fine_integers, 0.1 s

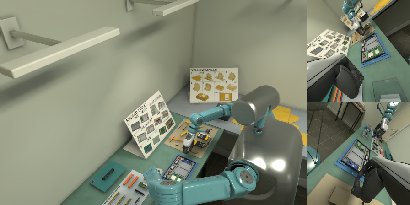R 440 -125 35, -1 -9 -100, 18 98 -9, 4, tips 18 33 106, 18 59 108, 7 44 63. L 457 219 71, 0 0 -100, -42 91 0, 0, tips 21 -44 80, 17 -47 124, 6 -43 74. Base. Camera 14 922 1145, 46 -70 -55, -84 -54 -2
43975,-12506,3481,-2780,-31195,1381,411,1795,3264,10649,1814,5938,10793,681,4413,6331,45724,21923,7095,-6794,30632,-60,0,2112,-4394,8025,1726,-4735,12435,586,-4320,7417,0,0,0

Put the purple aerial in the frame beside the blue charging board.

40157,-8559,3481,-1008,-31352,1387,0,1795,3799,10351,1907,5404,10539,679,4412,6306,45718,21922,7131,-6793,30631,-65,0,2139,-4421,8054,1728,-4764,12432,584,-4320,7408,1,-2,0
